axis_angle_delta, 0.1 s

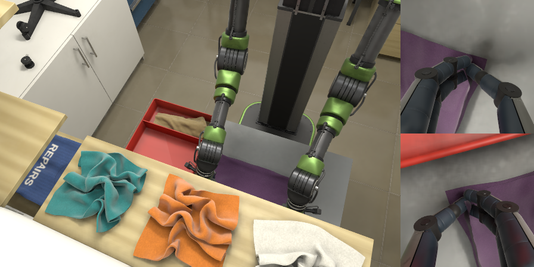R 612 -172 32, -17 0 -99, -98 14 17, 0, tips 0 -5 146, 12 4 148, -12 5 147. L 611 159 33, -17 0 -99, 98 14 -17, 0, tips 0 6 146, 12 -4 147, -12 -4 148. Base. Camera 968 38 1183, -42 -24 -88, -38 92 -8

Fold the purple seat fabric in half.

right position: 0.4 0.0 -0.3; rotation: -0.95 0.32 0.02 0.2; thumb: 0.0 1.1 -0.5; index: 0.0 -1.0 -0.5; middle: 0.0 -0.8 -0.4
left position: 0.4 -0.1 -0.3; rotation: -0.90 0.44 0.00 0.2; thumb: 0.0 -1.1 -0.5; index: 0.0 0.9 -0.4; middle: 0.0 1.1 -0.5
base: 0.0 0.0 0.0
